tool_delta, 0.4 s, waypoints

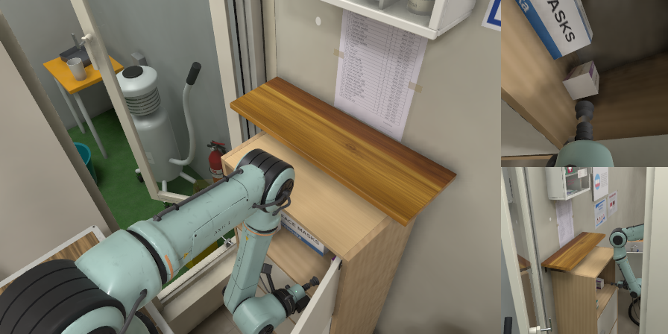R 97 941 495, 80 17 58, 24 -97 -4, 40. Camera 996, -6 71 70, 100 8 0

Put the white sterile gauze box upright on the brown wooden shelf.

R502497572493503500460
